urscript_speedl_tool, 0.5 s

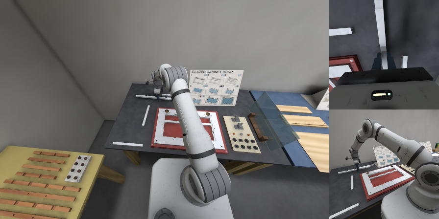R -55 696 707, 0 100 0, 12 0 99, 15. Base. Camera 738, 0 78 63, 100 0 0

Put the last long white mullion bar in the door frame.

speedl(in_tool([-0.147, -0.153, -0.015, -0.04, -0.01, -0.02]), a=5)
rq_move(254)
set_base([0.000, 0.000, 0.000])
